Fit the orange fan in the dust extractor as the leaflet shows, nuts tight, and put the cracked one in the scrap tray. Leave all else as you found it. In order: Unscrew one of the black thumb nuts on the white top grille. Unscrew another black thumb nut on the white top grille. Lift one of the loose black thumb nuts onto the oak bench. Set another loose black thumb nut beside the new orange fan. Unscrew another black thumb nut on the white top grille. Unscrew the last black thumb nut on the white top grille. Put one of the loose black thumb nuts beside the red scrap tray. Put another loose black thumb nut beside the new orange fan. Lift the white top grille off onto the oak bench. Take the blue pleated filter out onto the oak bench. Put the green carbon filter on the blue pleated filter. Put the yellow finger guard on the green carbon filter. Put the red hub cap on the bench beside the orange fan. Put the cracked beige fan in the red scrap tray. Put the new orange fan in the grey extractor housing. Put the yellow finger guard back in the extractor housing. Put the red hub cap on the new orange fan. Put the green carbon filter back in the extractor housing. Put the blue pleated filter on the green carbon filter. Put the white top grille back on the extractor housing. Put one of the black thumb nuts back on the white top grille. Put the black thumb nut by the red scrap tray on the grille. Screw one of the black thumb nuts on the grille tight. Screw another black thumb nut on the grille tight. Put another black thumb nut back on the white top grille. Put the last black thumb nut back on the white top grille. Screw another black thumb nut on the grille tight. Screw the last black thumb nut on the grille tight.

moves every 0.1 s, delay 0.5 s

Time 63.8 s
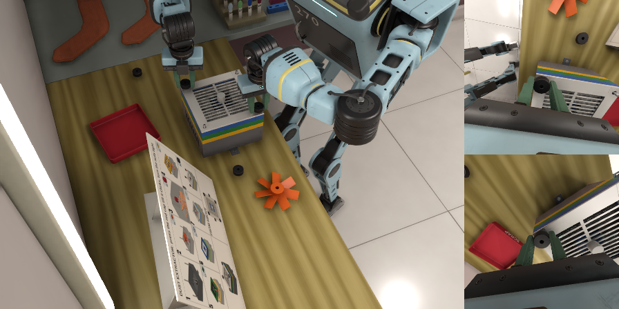C554 R474777515501600500600499503029e457718590 L526777490501600500405501468030e576717433

R501500499500558501500 L500500500500558501500
R500500499500559500500e500499499 L499500500499560501500
R500501500500560500500 L500501500500560500500
R499500500500560500500 L500500500500559500500e500497500
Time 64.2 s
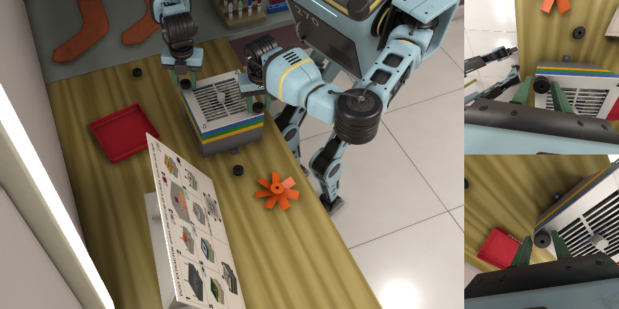C554 R473777515500600500597500475039e457718590 L527777490500600500400500495040e577716433

R500500500500559500500 L500500500500559500500
R500500501500559501500e500499500 L500500500500559501500
R500500501500559501500 L500500500500559501500
R500499500500559500500 L500500500499559501500e499497501
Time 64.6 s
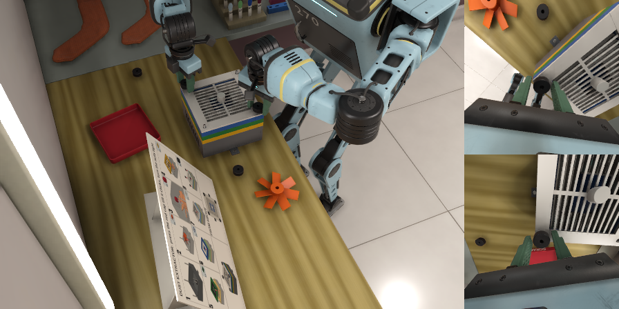C554 R474777514500600500553500415039e457718589 L526777490500600500424500566040e577716433

R500500500500560500500 L500500500499560500500
R500500500500560500500e500499500 L500500500500560500500
R500501499499560501500 L500500500500560500500
R500500499499560501500 L500500500500559501500
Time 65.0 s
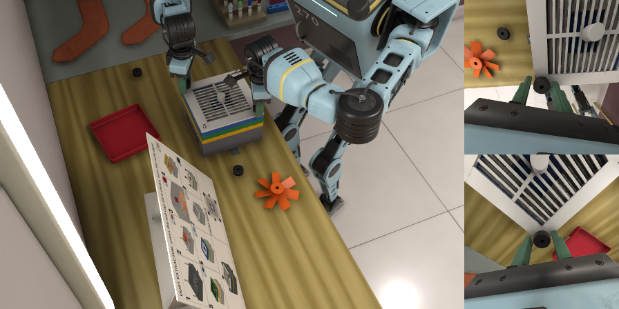C554 R474777515500600500469500405039e457718589 L526778490500600501501499600040e577715433

R500500500500559500500e500500500 L500500500500559501500e499497500
R500500500500559500500 L500500500499560501500
R500500500500559500500 L500499500499560501500
R500500500499559500500e500501501 L500499500500559500500
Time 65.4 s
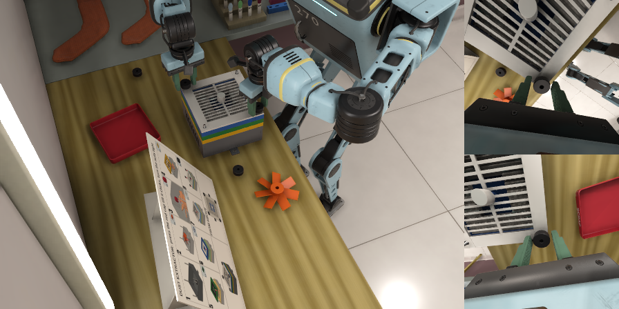C554 R474777515500600500407500464039e457719589 L526778490500600500578500562040e577715433

R500500500499560500500 L500500500500559500500e500498500
R500499500500560500500 L500500500500560501500
R500500500500560500500 L500500500500560501500
R500500500500555500500e500500500 L500501500500555500500e500498501
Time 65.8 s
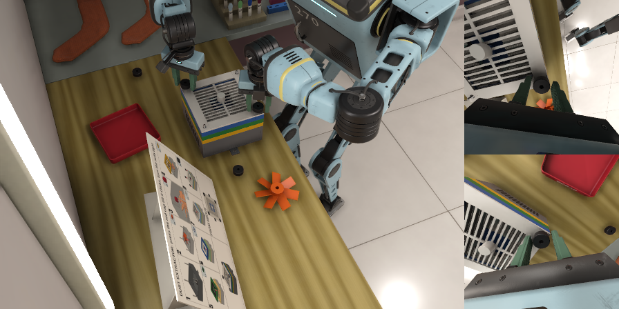C554 R474777514500600500418500557039e457720589 L526777490500600500595500469040e577714433

R500500501500533500500 L500500500499533500500
R500500500500506500460 L499499500500506500460
R501502500500476500500 L500501500500476500500
R500500500500454500500 L500500499500454500500
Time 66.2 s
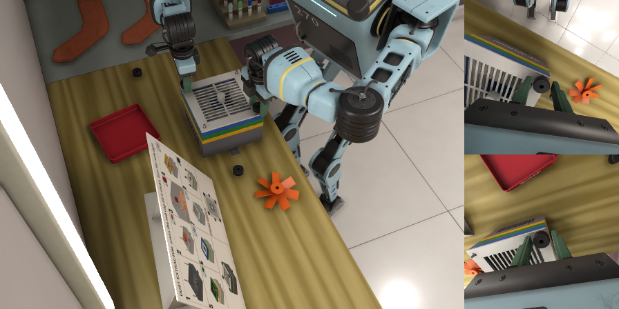C554 R473776514500600500481500598039e457720589 L526777490500600500547500412040e577714433

R500500500500444500500e500497500 L500500500500444500500e500500499
R500500500500442500500 L500500500500442500500
R500500501500441500500 L500500500500441499500
R500500501501442500500 L500500500500442499500e500500500
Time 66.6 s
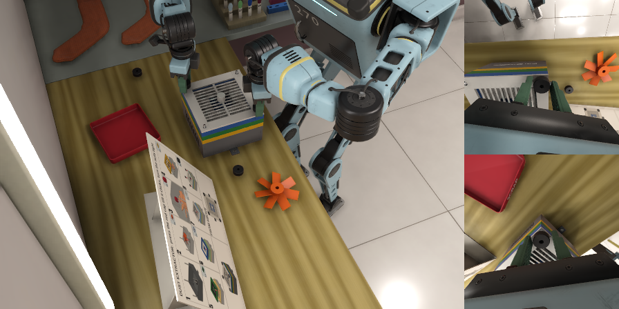C554 R474777514500600500507500600030e457720589 L526777490500600500523500403031e577714433

R500500501501442500500 L500501500500442499500
R500500501501442500500e500497500 L500501500501442499500
R500500501501442500500 L500501500501442499500
R500500501501442500500 L500501500501442499500e500500500
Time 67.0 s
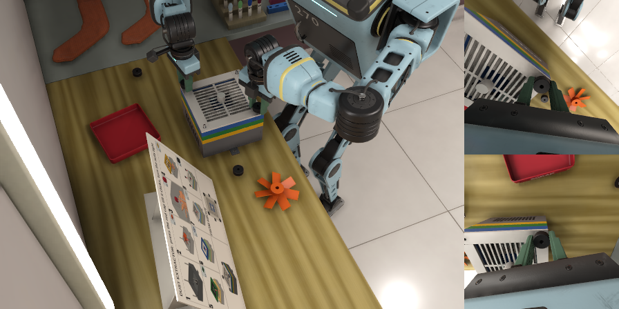C554 R474777514500600500430500571029e457720590 L526777490500600500588500453030e577714433

R500500501501442500500 L500501500501442499500
R499500501501442500500e500497499 L500501500501442499500
R499500501501442500500 L500501500501441500500
R499500501501442500500 L500501500502442500500e502501499
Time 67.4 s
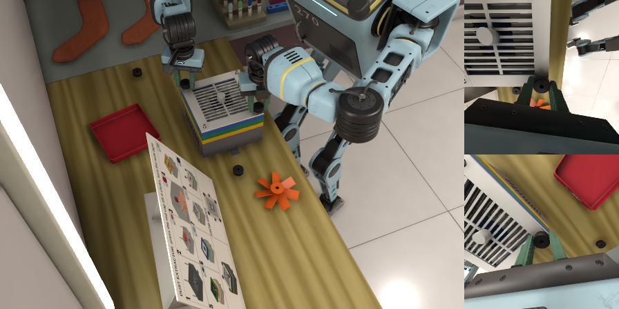C554 R474777514500600499400500494029e457719590 L526777490500600499594501535030e577715433

R499500501501442501500 L500501500502442500500
R499500501501442501500 L500501500502442500500
R499500501501442500500e500497499 L499501500502442500500e501502499
R499500501501442500500 L499501500502442500500
